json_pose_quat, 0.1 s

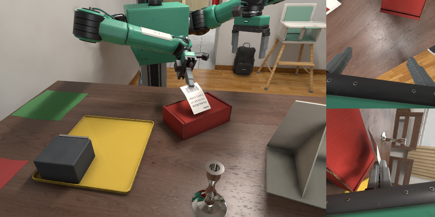R 600 14 155, 90 -10 -41, 42 12 90, 0. L 602 224 259, 10 3 -99, -95 -29 -10, 110. Base. Camera 1264 -242 504, -82 18 -54, 23 97 -2
{"right": {"position": [0.600, 0.014, 0.155], "rotation": [0.433, 0.576, 0.613, 0.325], "gripper": 0.000}, "left": {"position": [0.602, 0.224, 0.259], "rotation": [0.041, -0.803, 0.594, -0.032], "gripper": 0.110}, "base": [0.000, 0.000, 0.000]}

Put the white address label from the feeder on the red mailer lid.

{"right": {"position": [0.599, 0.013, 0.143]}, "left": {"rotation": [0.042, -0.803, 0.594, -0.032]}}
